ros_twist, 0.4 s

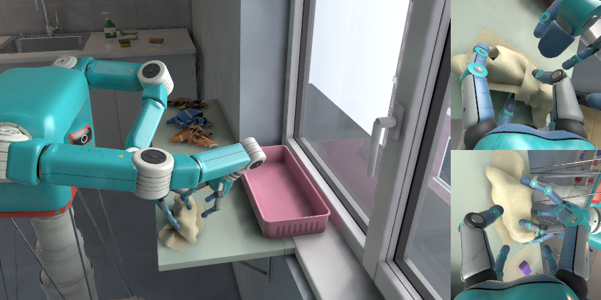R 458 -103 89, -69 12 -72, -37 79 49, 93, tips 0 -53 123, 53 0 123, 0 53 123, -53 0 123. L 413 -92 41, 65 -12 -75, 74 -15 66, 26, tips 0 22 123, 75 0 122, 0 -17 126, -75 0 122. Base. Camera 465 -1093 768, 7 88 -47, 100 -8 -1

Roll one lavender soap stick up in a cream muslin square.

right_twist: {linear: {x: 0.033, y: -0.084, z: 0.082}, angular: {x: -0.08, y: -0.50, z: 0.00}}
right_gripper: {position: 0.093}
right_thumb: {thumb_x: 0.000, thumb_y: 0.000, thumb_z: 0.000}
right_index: {index_x: 0.000, index_y: 0.000, index_z: 0.000}
right_middle: {middle_x: 0.000, middle_y: 0.000, middle_z: 0.000}
right_ring: {ring_x: 0.000, ring_y: 0.000, ring_z: 0.000}
left_twist: {linear: {x: 0.000, y: 0.000, z: 0.000}, angular: {x: 0.00, y: 0.00, z: 0.00}}
left_gripper: {position: 0.012}
left_thumb: {thumb_x: 0.000, thumb_y: 0.000, thumb_z: 0.000}
left_index: {index_x: 0.000, index_y: 0.000, index_z: 0.000}
left_middle: {middle_x: 0.000, middle_y: 0.000, middle_z: 0.000}
left_ring: {ring_x: 0.000, ring_y: 0.000, ring_z: 0.000}
cmd_vel: {linear: {x: 0.000, y: 0.000}, angular: {z: 0.000}}
